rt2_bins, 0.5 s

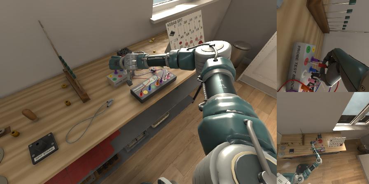R 730 -257 107, 64 -41 -65, 53 85 0, 1, tips 17 34 106, 19 56 108, 6 45 63, -10 43 56, -22 41 51. Base. Camera 121 -44 599, 56 -33 -76, -51 -86 0

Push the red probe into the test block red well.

0 127 128 125 128 128 128 255 128 128 128 128 128 128 128 128 128 128 128 128 128 128 128 128 128 128
